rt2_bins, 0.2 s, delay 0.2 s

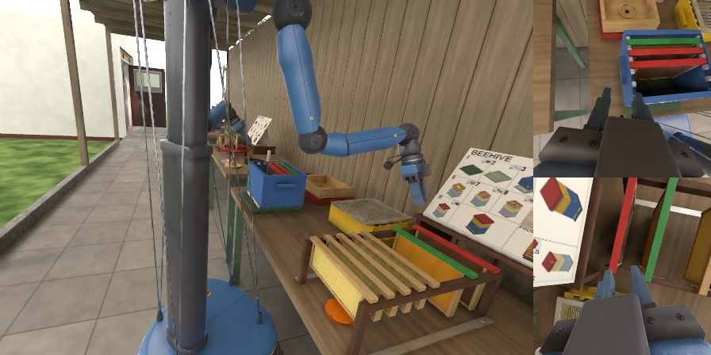R 369 -609 963, -5 -40 -92, -99 13 -1, 29. L 458 272 1012, 45 -46 -76, -71 -70 0, 36. Base. Camera -564 -690 1227, 75 59 -29, 64 -76 9

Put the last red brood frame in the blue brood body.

0 120 97 117 130 130 102 178 126 137 128 128 128 119 158 128 128 128
